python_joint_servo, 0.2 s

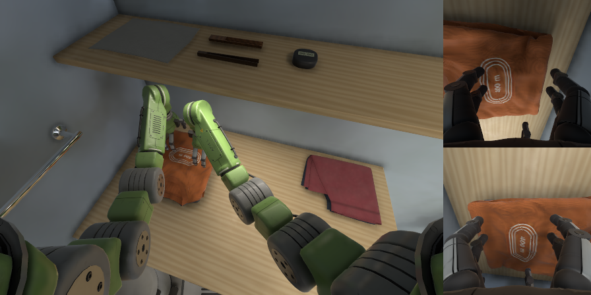R joints -31 30 17 63 129 131 -2, 565 75 125, 11 0 -99, -96 26 -10, 113, tips 18 -65 147, 18 64 147, -18 64 147, -18 -64 147. L joints 3 25 31 50 140 125 -60, 642 210 128, 10 -6 -99, 96 -25 11, 112, tips 19 65 147, 18 -64 147, -18 -64 147, -18 64 147. Torso joints 740. Base. Head 0 54. Camera 108 2 797, 58 0 -82, 0 -100 0
right.servo_j([-0.538, 0.519, 0.292, 1.093, 2.257, 2.278, -0.042])
right.gripper.move(0.113)
right.move_thumb(0.018, -0.065, 0.147)
right.move_index(0.018, 0.064, 0.147)
right.move_middle(-0.018, 0.064, 0.147)
right.move_ring(-0.018, -0.064, 0.147)
left.servo_j([0.049, 0.439, 0.540, 0.870, 2.443, 2.175, -1.056])
left.gripper.move(0.112)
left.move_thumb(0.019, 0.065, 0.147)
left.move_index(0.018, -0.064, 0.147)
left.move_middle(-0.018, -0.064, 0.147)
left.move_ring(-0.018, 0.064, 0.147)
torso.move(0.740)
base.move(0.000, 0.000, 0.000)
head.move(-0.001, 0.950)

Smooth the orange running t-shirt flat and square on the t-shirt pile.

right.servo_j([-0.536, 0.548, 0.298, 1.069, 2.232, 2.289, -0.057])
right.gripper.move(0.126)
right.move_thumb(0.018, -0.073, 0.146)
right.move_index(0.018, 0.074, 0.147)
right.move_middle(-0.018, 0.074, 0.146)
right.move_ring(-0.018, -0.074, 0.146)
left.servo_j([0.066, 0.444, 0.554, 0.872, 2.434, 2.183, -1.078])
left.gripper.move(0.126)
left.move_thumb(0.019, 0.074, 0.146)
left.move_index(0.018, -0.074, 0.146)
left.move_middle(-0.018, -0.074, 0.146)
left.move_ring(-0.018, 0.074, 0.146)
